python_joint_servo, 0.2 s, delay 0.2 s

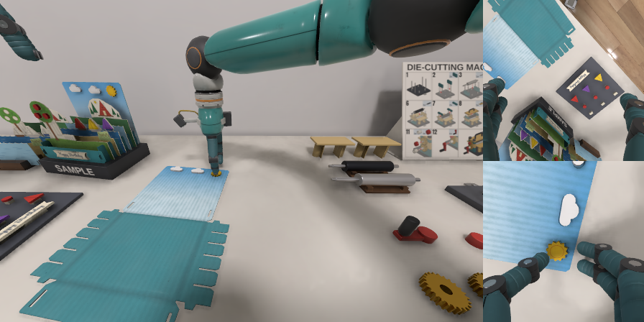R joints 85 24 -70 55 79 -83 57, 568 -51 30, -1 0 -100, 99 -15 -1, 31, tips 0 -25 145, 12 23 147, -12 23 147. L joints 98 71 -65 107 105 -98 -6, 436 221 272, 0 0 -100, -42 91 0, 126, tips 0 75 145, 12 -74 147, -12 -74 147. Torso joints 472. Base. Head -15 30. Camera 195 -23 249, 84 -22 -50, -26 -97 0
right.servo_j([1.488, 0.412, -1.229, 0.965, 1.378, -1.455, 0.989])
right.gripper.move(0.031)
right.move_thumb(0.000, -0.025, 0.145)
right.move_index(0.012, 0.023, 0.147)
right.move_middle(-0.012, 0.023, 0.147)
left.servo_j([1.704, 1.246, -1.128, 1.871, 1.830, -1.713, -0.099])
left.gripper.move(0.126)
left.move_thumb(0.000, 0.075, 0.145)
left.move_index(0.012, -0.074, 0.147)
left.move_middle(-0.012, -0.074, 0.147)
torso.move(0.472)
base.move(0.000, 0.000, 0.000)
head.move(-0.258, 0.522)

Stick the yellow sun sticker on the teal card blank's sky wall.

right.servo_j([1.498, 0.349, -1.225, 0.808, 1.376, -1.433, 0.896])
right.gripper.move(0.032)
right.move_middle(-0.012, 0.023, 0.146)
